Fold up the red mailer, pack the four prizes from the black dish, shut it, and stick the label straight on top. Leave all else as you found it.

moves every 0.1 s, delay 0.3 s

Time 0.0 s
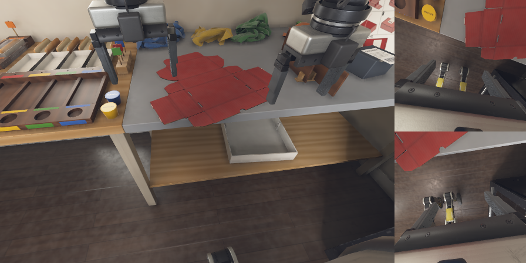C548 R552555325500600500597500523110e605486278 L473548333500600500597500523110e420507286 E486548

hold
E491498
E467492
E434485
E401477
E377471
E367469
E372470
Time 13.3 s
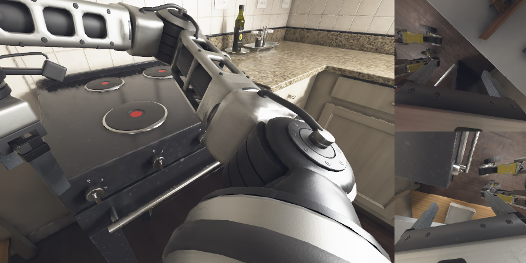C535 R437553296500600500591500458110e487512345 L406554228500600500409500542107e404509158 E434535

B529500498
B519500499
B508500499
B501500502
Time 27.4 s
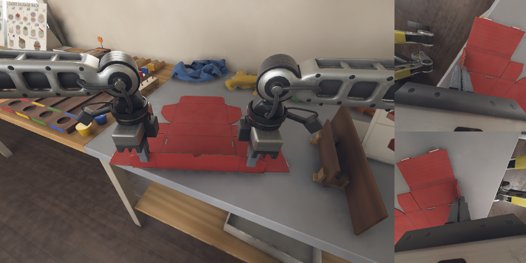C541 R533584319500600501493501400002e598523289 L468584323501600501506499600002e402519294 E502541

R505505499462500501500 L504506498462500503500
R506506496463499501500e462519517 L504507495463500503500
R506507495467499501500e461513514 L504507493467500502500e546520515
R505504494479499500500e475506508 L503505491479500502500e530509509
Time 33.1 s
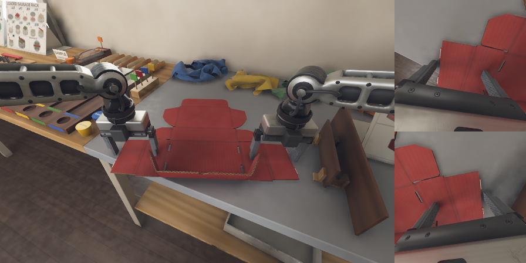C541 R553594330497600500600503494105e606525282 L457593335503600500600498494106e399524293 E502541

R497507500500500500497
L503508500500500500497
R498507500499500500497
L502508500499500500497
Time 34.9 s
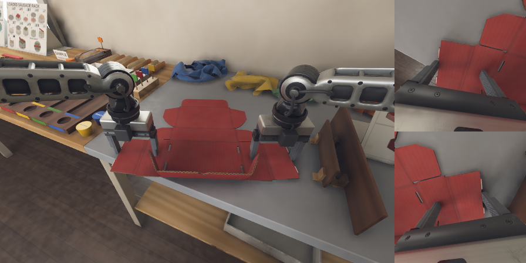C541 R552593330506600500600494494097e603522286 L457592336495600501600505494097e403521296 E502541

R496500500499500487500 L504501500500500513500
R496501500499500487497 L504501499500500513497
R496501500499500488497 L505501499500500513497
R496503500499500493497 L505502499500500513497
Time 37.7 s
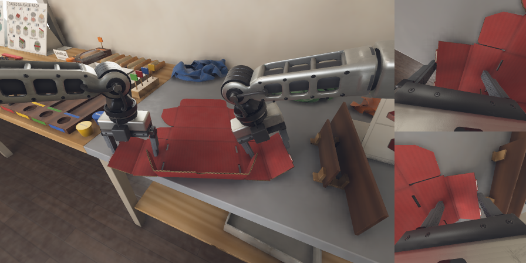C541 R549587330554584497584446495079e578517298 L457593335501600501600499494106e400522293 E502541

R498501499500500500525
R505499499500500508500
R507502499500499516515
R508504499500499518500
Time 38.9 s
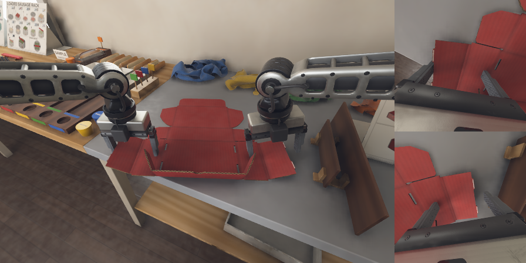C541 R552589330519598499598481494106e600520287 L457593335502600500600498494106e399522293 E502541

L500496500
L500496500
hold
hold
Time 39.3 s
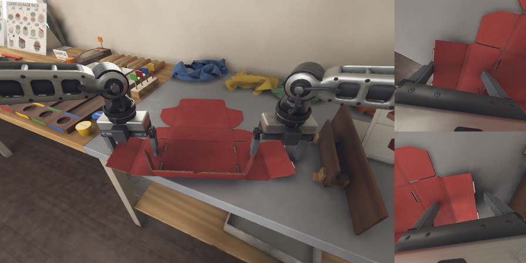C541 R553592329500600500600500495106e606523282 L456593335501600500600499494106e400522293 E502541

hold
R500499501500500500474 L490499501499500500474
R500498501500501500460 L482498502499500500460
R503498500500501500460 L483498502500500500460
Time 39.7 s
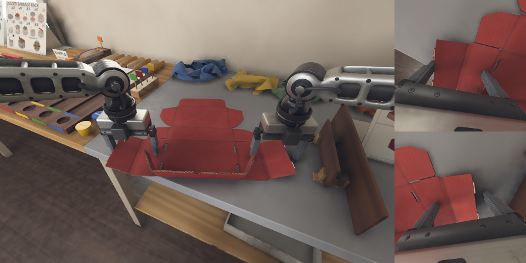C541 R553592329500600500600500495106e606523282 L457592335500600500600500494106e400521293 E502541

R505500499500500500460 L491500501501500500460
R501502499500499500460 L499502500500501500460
R493504500500499501467 L504508499499501499469
R494507500 L501510499
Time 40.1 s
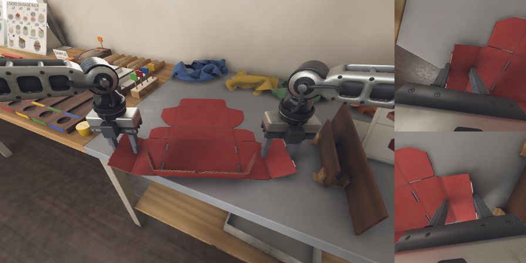C541 R556591330501600500600499493033e607523282 L449590337500600501600500495031e396521290 E502541

R495505499 L500507499
R494501499 L499504499
R493499500 L500501499
R491498500 L503498499
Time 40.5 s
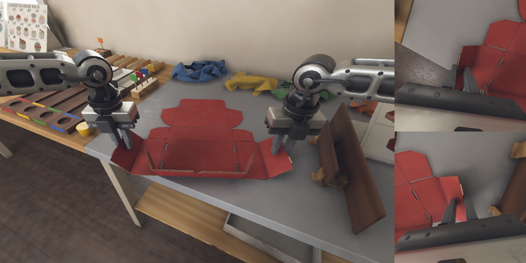C541 R556587330500600501600500493017e607522281 L450586337503600501600497494016e395521290 E502541

R488497500 L508496499
R483497500 L513496498
R482497500 L515496498
R489492500e490492507 L512490499
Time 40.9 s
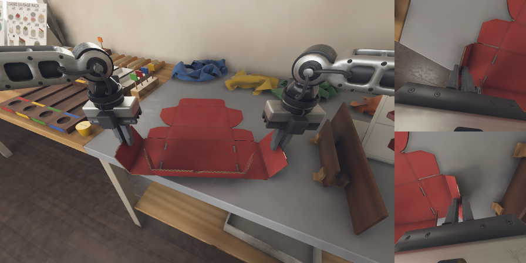C541 R551583330498600501600502494007e606520282 L454583336504600501600496494006e397519290 E502541

R494485500e493488503 L508482500
R491478500 L510477499
R487476500 L513477499e509486503
R482478501 L518478499
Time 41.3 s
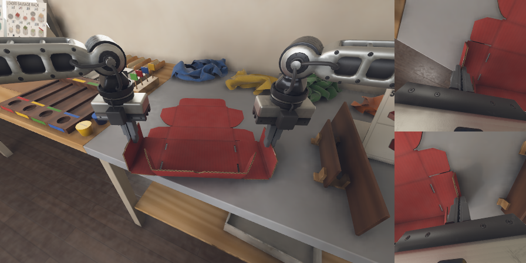C541 R546579330501600500600499494002e602517285 L458578335500600501600500495002e400516292 E502541

R479481501 L521481499
R475485502500500500500 L525485498500500501500
R471489502500500498500 L528489498499500503500
R469495502500500497500 L531493498499501504500
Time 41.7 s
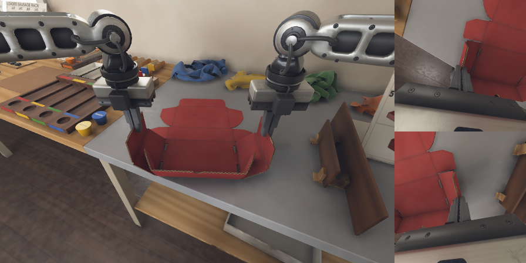C541 R541569330502600500600498494002e597512287 L464569335499600501600501495002e405511294 E502541

R469499501499500497500 L529498498499501504500
R479503501499500498500 L520500498499500503500
R492505500500500501500 L507501499499500500500
R511506500500500507500 L490501500499500493500
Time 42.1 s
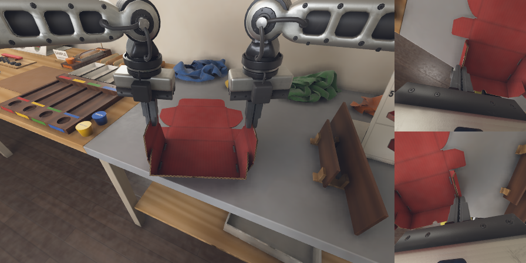C541 R529565331509600500599491494002e585509293 L476566335492600501600508495002e417508299 E502541

R524507499500500512500 L477503501498501488500
R528510499500500513500 L473506501498501488500
R523512499500500511533 L476508501499500490533
R515510499500500508500 L484508501499500493500
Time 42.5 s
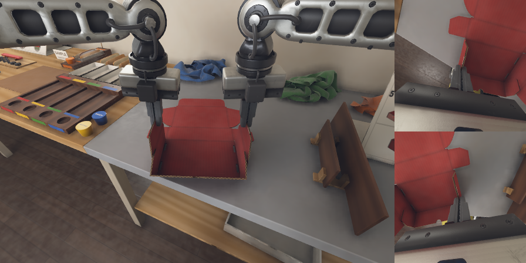C541 R531565331504600500600496494002e586509293 L474566334497600501600503495002e416508299 E502541

R508503502500500503524 L491503503499500497540
R502487512499500496500e488489505 L500487513499500504515e514489507
R497476526499501491537 L506475526500500509540
R491482539 L513482537500500507537
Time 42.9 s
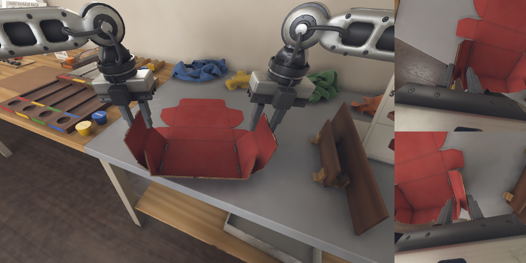C541 R539568331491600501599509494047e601515285 L465568335510600500599490494042e402514293 E502541

R488498544500500498526 L517498543500500502526
R488516540 L515517539
R491529530501500501500 L512529529501500499500
R495538516 L506538516
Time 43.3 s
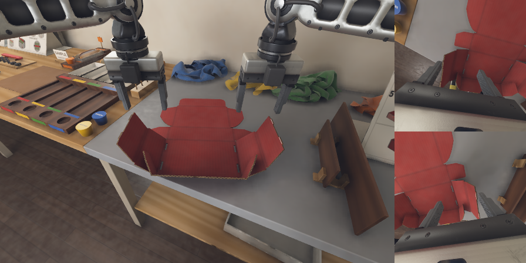C541 R537562345498600499600502494103e586511293 L470562349502600499600498495104e417510300 E502541

R499541506 L502541506
R500532501 L500531501
R500518500 L500518499
R500507500 L500507499
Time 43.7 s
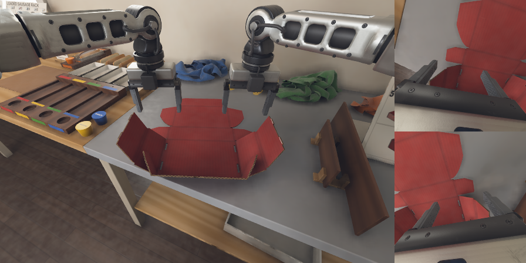C541 R534576353498600500600502494103e580519297 L473576357502600499600497494104e423518304 E502541

L499503500
hold
hold
hold
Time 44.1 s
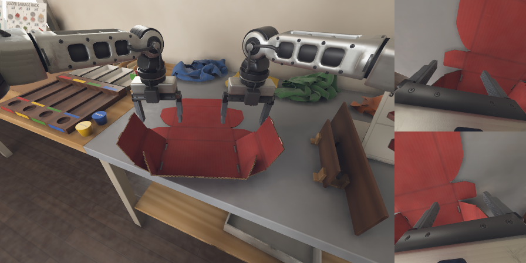C541 R534581354498600500600502494103e581521298 L473581357503600500600497494104e423520304 E502541

R500510500 L500510500
R499519500 L500520500
R499525501 L499524500
R499523501 L499522501e500507500
R500519500 L500519500
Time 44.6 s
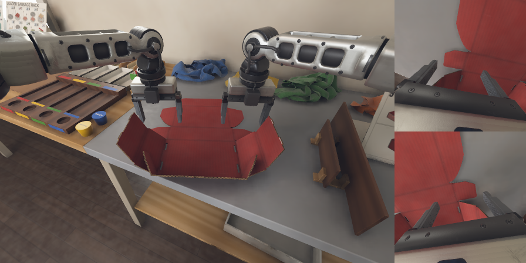C541 R534584354498600500600502494103e581523298 L473584357503600500600497495104e423522305 E502541

R500514500 L501514500
R500510501e499502500 L500510500
R500508501500499500497e497499501 L500508500500500500497
R498506500e498502501 L501507500
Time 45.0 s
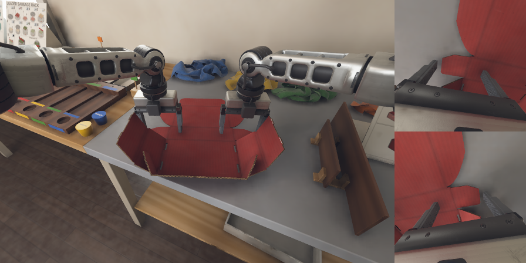C541 R534592354498600500600502494103e580527298 L473592357503600500600497494104e423525305 E502541

R497506500499500500497e499503500 L503507500
R497506500499500500497 L503507500499500500497
hold
R498506500500500500497 L502507500500500500497
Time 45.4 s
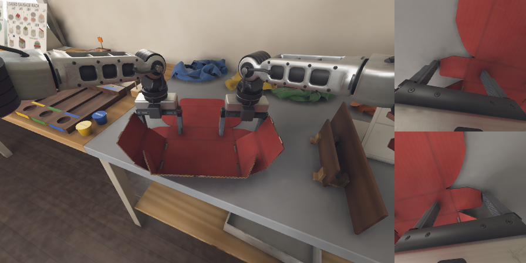C541 R534594354497600501600503494099e580528299 L473594358502600500600498494101e424526306 E502541

hold
R498506500500500500497 L502507500500500500497
hold
R498506500499500500497 L501507500499500500497
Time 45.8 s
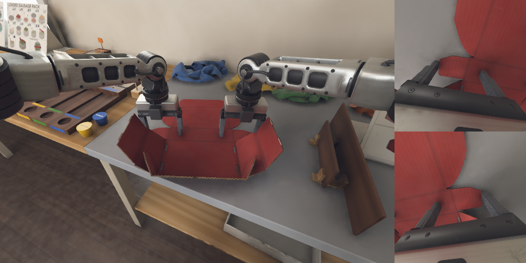C541 R533594354497600501600503494096e580528299 L473594358503600500600497494097e424526306 E502541

hold
R497506500500499500497 L502507500500500500497
hold
R497506500499499500497 L502507500499501500497
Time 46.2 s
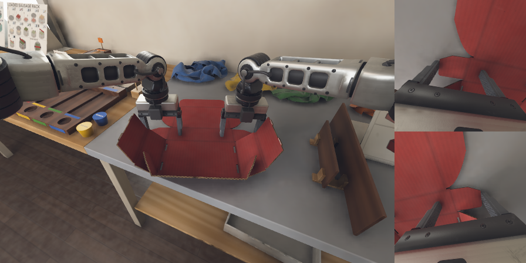C541 R534594355497600500600503494094e580528299 L473594358503600500600497495094e424526306 E502541

R497506500499500499500 L503507500499501501500
R497504500500500496497 L502506500500500504497
R498503500500500494500 L502504500500500507500
R497503500499499495497 L502503500500500509500
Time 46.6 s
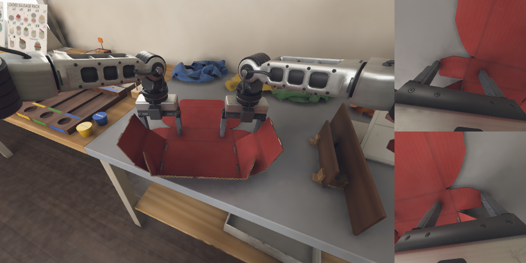C541 R534594355497600500600503494092e579528299 L473594358503600500600497495092e424526306 E502541

L503502500500500510500
R497505500500499499497 L503501500500500512497
L504500500501501513500
L505500500501501513497
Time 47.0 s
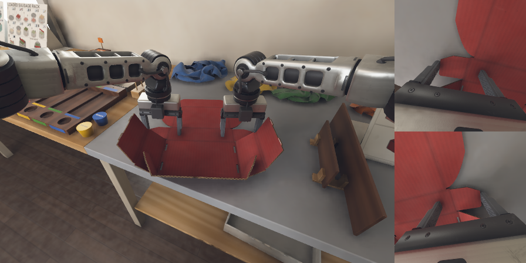C541 R534594354503600500600497494091e577527300 L473593358494600500600506495092e429524307 E502541

R497505500500500500497 L505500500500500512497
L506501500500500512497
R497505500499499500497 L506501500500500512497
L506501499500501511497
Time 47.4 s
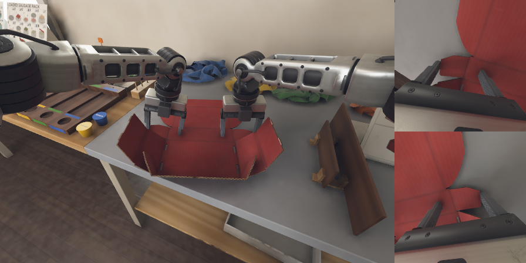C541 R534594354503600500600497494091e577526300 L474591358476597502597524495089e438522308 E502541

R497505500500499500497 L507502499500501511497
L507503499500501511497
R496505500500499499497 L507503500500501508497
L505503500500500504497
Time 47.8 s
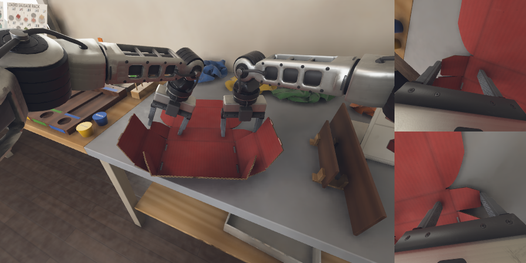C541 R534594354503600500600497494089e577527300 L475588358460591502591541495085e448522308 E502541

L503503500500501499522
R496506500500500500497 L497503500499501490500
R496505500 L494503500498501483500
R496505500499499498497 L497508500498500481500
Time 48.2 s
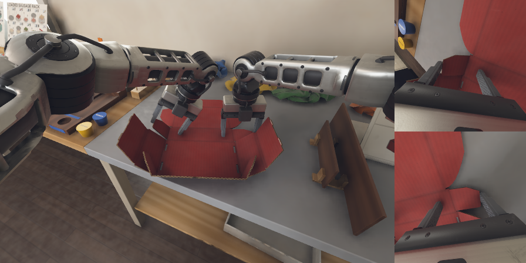C541 R534594354504600500600496494089e577526300 L476587358449586503586551496081e453523308 E502541

R497503499499499494497 L497508500499500482500
R498502499499500492497 L497508500499500482500
R498501499499500492497 L498509501499500482500
R498501499499500491497 L498513501499500483500
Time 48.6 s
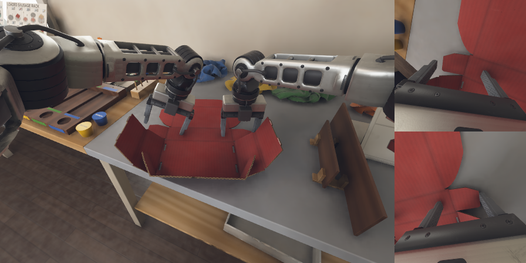C541 R533593354505600500600495494086e576526300 L474589357470595502595531495104e438522307 E502541

R498500499499500491500 L499516500500500485500
R497500499499500489497 L499511500500500490500
R497499499499500488500
R495499500499500488497
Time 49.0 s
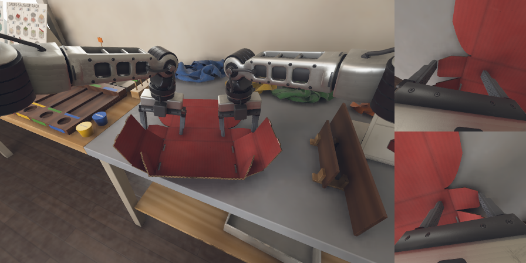C541 R533592354516599499599484494083e570525301 L473593357494600500600506494104e426525306 E502541

R495499500499500488500
R494499500499500488497
R493499500499500488500
R493500500499499490497
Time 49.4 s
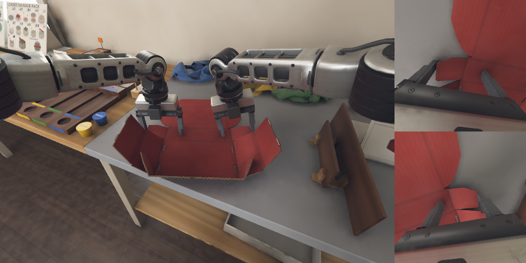C541 R532590354532595498594468494078e560524303 L473594358502600500600498494104e424526305 E502541

R493500500500499492500
R494501499500500496497
R496500499500500501523
R502501499499499509500
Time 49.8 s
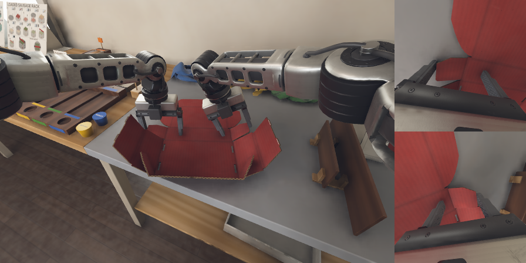C541 R531588355548588497588452495074e550525303 L473594358502600500600498494104e424526305 E502541

R506501499500499516531
R505506499500500519500
R504507500501500518500
R503507500501500518500
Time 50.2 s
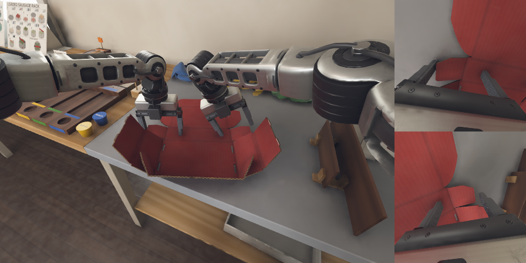C541 R532587354544590498590456495103e557523303 L473594358502600500600498494104e424526305 E502541

R503508500500500518500
R502509501500500518500
R501509501500500516500 L501503500
R500505500500500510500 L501499500
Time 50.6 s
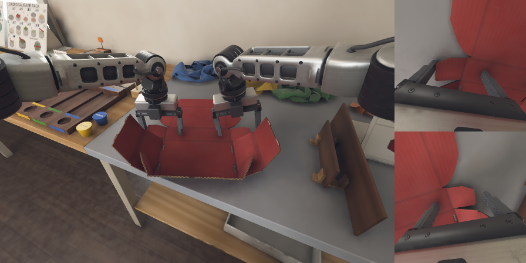C541 R533590354518598499598482495103e572524301 L473594358502600500600498494104e424526305 E502541

L501496500
R500500500 L500496500
hold
hold
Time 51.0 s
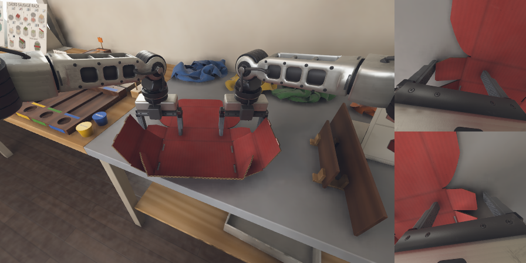C541 R534593354499600500600501495103e579527299 L473594357501600500600499494104e424526305 E502541

R500501500500500500476 L498500500500500501476
R502502500 L491501500
R504503500500500500460 L484502500500499500460
R503502500500500499460 L487503500500499499460
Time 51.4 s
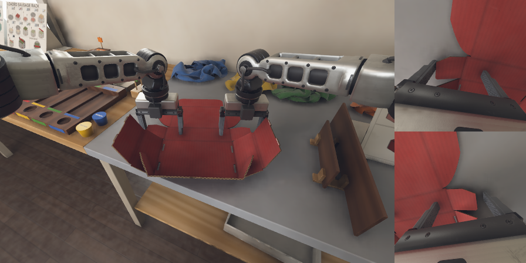C541 R534593354500600500600500495103e579527299 L473593357500600500600500494104e424525305 E502541

R496501499500499500460 L499502499500500499460
R492505499500499502460 L507506498499501499460
R490511499499498502470 L509513498498502499469
R493511499 L506513498
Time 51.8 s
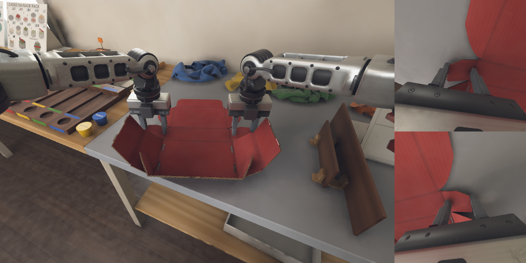C541 R538592355502600500600498494036e581526299 L466591359499600501600501496037e420525304 E502541

R495506499 L504508498
R495503499 L504504498
R494500499 L504501498
R491497499 L507500498498500502500
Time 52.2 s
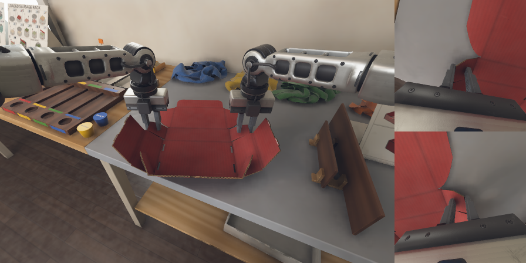C541 R538589355500600501600500494021e582525299 L466588359501600502600499495021e419524304 E502541

R487496499 L510498498
R482498499 L515499498
R481500499500500497500 L516500497500500503500
R489501496507500497500 L509500495508500503500
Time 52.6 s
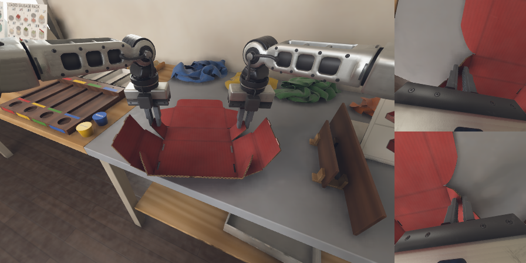C541 R535585355498600501600502495010e581523299 L469584358503600501600497495010e420522304 E502541

R498500493516500497500e519486491 L502499493516500502500e481486491
R500500490522500498500 L500498491522500501500
R500500489525500498500 L500498489524500500500
R500501489525500499500 L499499488525500499500
